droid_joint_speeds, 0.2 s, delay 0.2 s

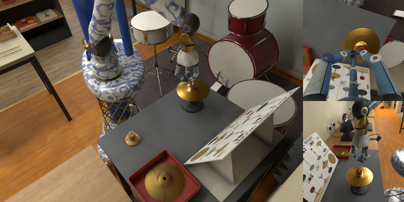R joints -40 20 7 103 -3 58 -45, 365 314 197, -1 -1 -100, -6 100 0, 10, tips 0 -16 146, 10 7 146, -10 5 146. Torso joints 504. Base. Camera 1015 -16 824, -67 16 -72, 33 94 -9

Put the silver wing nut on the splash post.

[-0.04, 0.12, 0.01, -0.02, -0.02, -0.10, 0.06, 1.00, 0.000, 0.000, 0.000, 0.000, 0.000, 0.000, 0.000, 0.004, 0.005, 0.000, 0.000, 0.000, 0.00]
